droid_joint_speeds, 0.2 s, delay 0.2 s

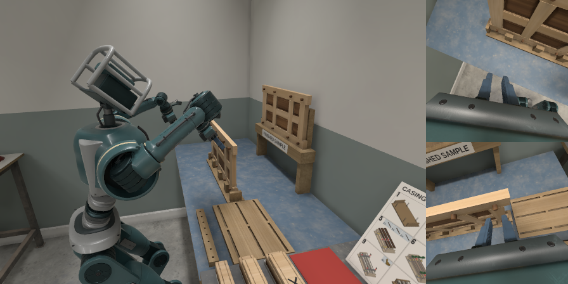R joints 124 3 -111 95 86 -78 106, 499 25 295, 60 -15 -79, -25 -97 0, 22. L joints 81 86 -58 122 83 -95 28, 407 402 298, 40 10 -91, -7 -99 -14, 22. Torso joints 339. Base. Camera -16 -929 692, 42 85 -33, 89 -45 -3

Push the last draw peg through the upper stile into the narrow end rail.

[0.26, -0.03, 0.29, 0.15, 0.27, -0.22, 0.14, 0.41, 0.00, -0.01, 0.00, -0.01, -0.01, 0.00, 0.00, 0.80, 0.000, 0.000, 0.000, 0.00]
